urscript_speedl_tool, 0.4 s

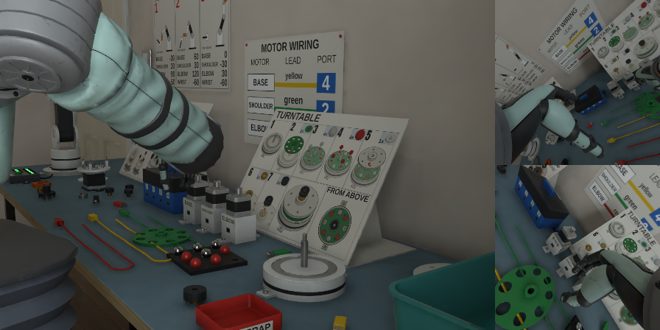R -148 219 1108, 1 100 0, 63 0 78, 38, tips 13 13 105, 20 64 106, 5 64 105. L -338 -26 1176, 0 100 -1, -64 -1 -77, 81, tips 13 10 103, 18 -89 104, 3 -90 105. Base. Camera 339, 0 16 99, 100 0 0

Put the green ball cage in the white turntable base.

speedl(in_tool([0.073, -0.037, 0.101, 0.02, 0.00, -0.02]), a=5) # right
rq_move(142) # right
set_thumb([-0.001, -0.009, 0.003]) # right
set_index([0.000, 0.006, 0.001]) # right
set_middle([0.000, 0.006, 0.002]) # right
speedl(in_tool([0.000, 0.000, 0.000, 0.00, 0.00, 0.00]), a=5) # left
rq_move(0) # left
set_thumb([0.000, 0.000, 0.000]) # left
set_index([0.000, 0.000, 0.000]) # left
set_middle([0.000, 0.000, 0.000]) # left
set_base([0.000, 0.000, 0.000])
